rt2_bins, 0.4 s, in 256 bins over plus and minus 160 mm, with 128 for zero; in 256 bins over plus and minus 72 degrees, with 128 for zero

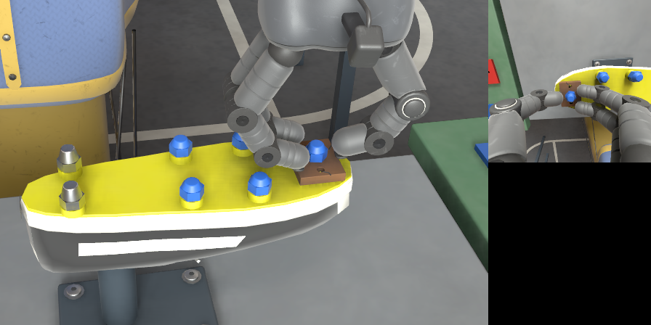R 549 336 176, 0 0 -100, -8 -100 0, 20, tips 0 -22 158, 15 21 160, -15 20 160. Camera 1050 174 568, -77 16 -61, 17 99 4

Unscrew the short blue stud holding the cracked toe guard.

0 129 127 128 128 128 50 221 128 128 128 128 128 128 128 128 128
